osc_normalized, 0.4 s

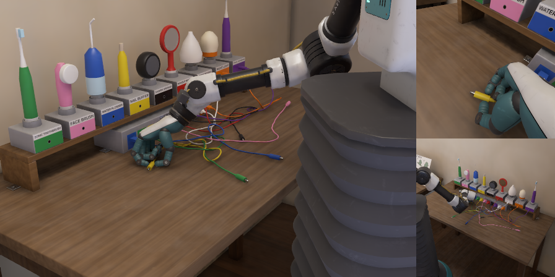R 415 -434 -4, 11 43 -90, 97 -26 0, 5, tips 18 32 106, 18 62 108, 6 43 74, -10 40 66, -21 39 59. Base. Camera 370 706 533, -8 -92 -38, -100 9 -1

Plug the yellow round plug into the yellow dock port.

[0.000, 0.000, 0.000, 0.000, 0.000, 0.000, 0.88, -0.004, -0.021, 0.000, 0.008, -0.031, 0.000, 0.000, 0.000, 0.000, 0.000, 0.000, 0.000, 0.000, 0.000, 0.000, 0.000, 0.000, 0.000]
